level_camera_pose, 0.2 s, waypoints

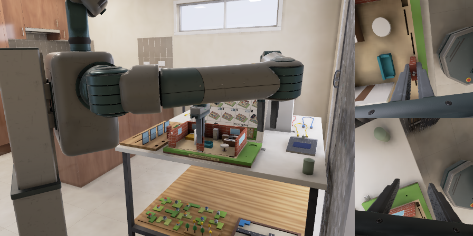R 350 300 1007, 0 100 0, -84 0 -55, 66. L 100 409 1176, 0 100 0, -45 0 -89, 13. Base. Camera 478, 0 25 97, 100 2 0
R588575502500600500416500445066 L525602544500600500455500411013 B500500500

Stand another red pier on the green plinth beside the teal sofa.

R588575502500600499416500445066 L525604544500600500455500411008
